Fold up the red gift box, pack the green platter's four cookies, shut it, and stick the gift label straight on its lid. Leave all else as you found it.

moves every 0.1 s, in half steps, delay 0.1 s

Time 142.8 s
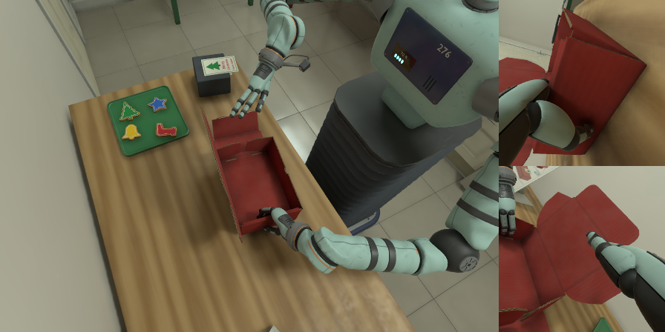C561 R509645373480594472446466423025t547587562i523621581m504629586e529626476 L519682305455589500536518408003t511463601i516448604m503446604e616651282

L501530498490498497500
L501530498491498498500
hold
hold
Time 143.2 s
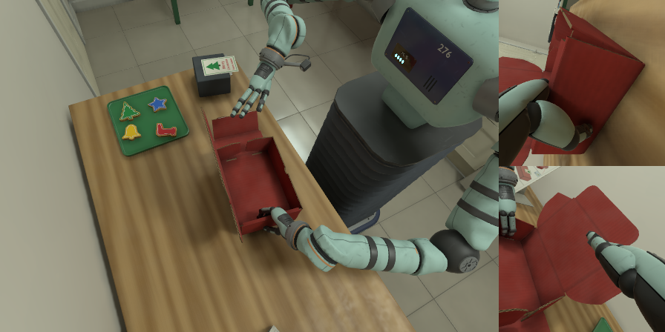C561 R509645373480594472446466423025t547587562i523621581m504629586e529626476 L519683305457590498536515408003t511462601i516447604m503445605e615651282

hold
hold
R495498496
R493498497
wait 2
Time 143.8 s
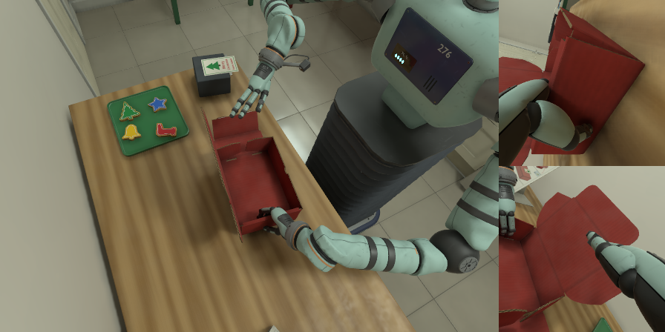C561 R509645373480594472446466423025t547587562i523621581m504629586e528626476 L519683305457590498536515408003t511462601i516447604m503445605e615651282

hold
L501522498496498502500t503489495i501509497m500506498
L501514498500498503500t500499500i500501500m500501500
L500508500505498504500t500501500i500499500m500499500
R501498498 L500502500506500505500t500501500i499498500m500498500
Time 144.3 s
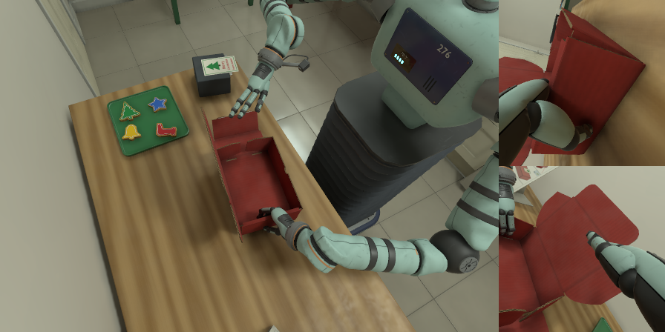C561 R508645373480594472446466423025t547587562i523621581m504629586e528626476 L519682305456590499536517408004t510463601i516447605m503445605e616651282

L500494500505500507500t500501500i500498500m500498500
L500488500506498505500t500502500i500497500m500497500
L502490501506500505500i500497500m500497500
Lt501501499
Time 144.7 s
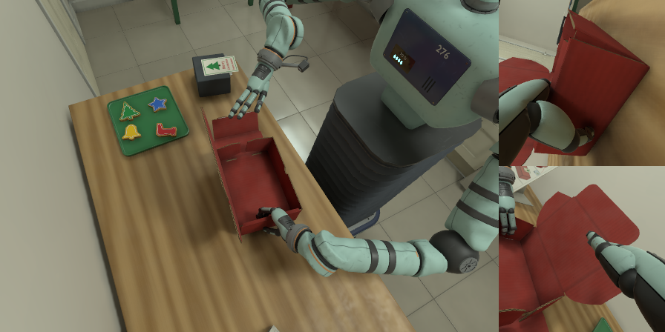C561 R508645372481594472446466423025t547587562i523621581m504629586e528626476 L518681306454589504536523410011t510467602i516444605m503441605e617652282

hold
Lm500500499
hold
Li499501499
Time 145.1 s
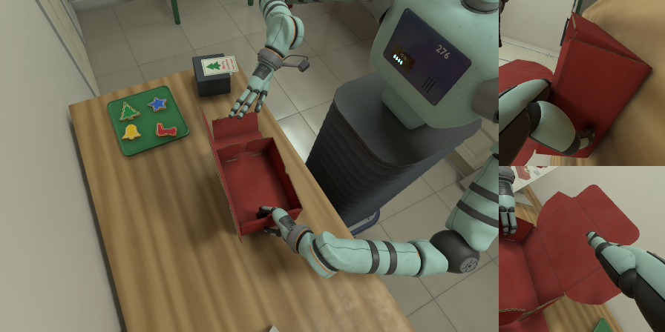C561 R508645373480594472446466423025t547587562i523621581m504629586e528626476 L518681306453588505535525410016t511469602i516441605m503439605e617652283

Lt500498499
hold
R504498501 Lt502508503i502498501m501503501
R506498502 Lt502504502i503501500m501500500
Lt503497500i502505500m500502500
Lt502490497i501508499m500503499
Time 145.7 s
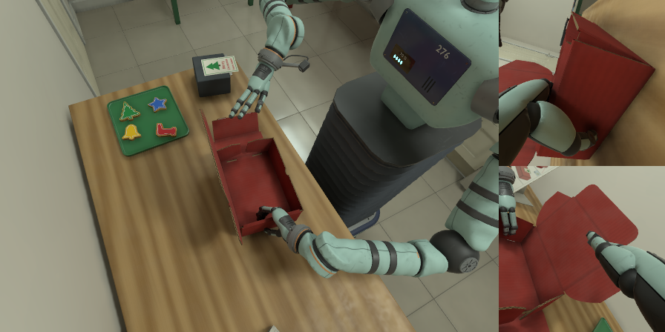C561 R509645373480594472446466423025t547587562i523621581m504629586e529626476 L518681306453588505535525410020t512473603i517440605m504440605e617652283

Lt501492498i500505499m500502499
Lt500496499m500502499
Lt500500501i500501500m500501500
Li500502500
